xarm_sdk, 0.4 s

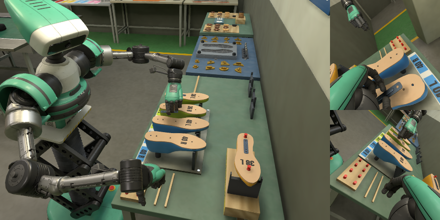R 525 -353 176, 2 1 -100, 4 100 1, 58, tips 15 10 124, 24 83 125, 6 83 125, -10 40 66, -21 39 60. L 500 91 163, 0 0 -100, -11 99 0, 4, tips 18 -33 106, 19 -60 108, 6 -45 63, -10 -43 56, -22 -42 51. Base. Camera 705 -804 802, -21 80 -56, 97 23 -3
right.set_servo_cartesian([525.5, -352.7, 175.9, 179.4, 1.0, 177.8])
right.set_gripper_position(513)
right.move_thumb(15.1, 10.0, 124.2)
right.move_index(23.7, 82.8, 125.2)
right.move_middle(6.2, 83.1, 125.2)
right.move_ring(-9.9, 40.3, 66.0)
right.move_little(-21.4, 38.8, 59.7)
left.set_servo_cartesian([499.7, 91.1, 162.8, 179.9, -0.2, -173.6])
left.set_gripper_position(36)
left.move_thumb(18.5, -33.2, 106.2)
left.move_index(18.9, -59.7, 107.9)
left.move_middle(6.5, -44.9, 62.9)
left.move_ring(-9.8, -42.9, 56.0)
left.move_little(-21.9, -42.1, 50.7)
base.move(0.0, 0.0, 0.0)

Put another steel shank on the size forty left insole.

right.set_servo_cartesian([525.2, -352.7, 175.8, 179.4, 1.0, 177.8])
right.move_thumb(15.4, 9.4, 124.3)
right.move_index(23.7, 82.8, 125.1)
right.move_middle(6.2, 82.9, 125.2)
right.move_little(-20.8, 39.0, 59.4)
left.set_servo_cartesian([501.1, 80.8, 145.2, 179.9, -0.3, -179.9])
left.set_gripper_position(0)
left.move_thumb(18.9, -42.3, 101.3)
left.move_index(19.7, -50.9, 103.5)
left.move_middle(6.5, -45.0, 62.9)
left.move_ring(-10.0, -42.7, 55.9)
left.move_little(-21.6, -42.1, 50.6)
base.move(0.0, 0.1, 0.0)
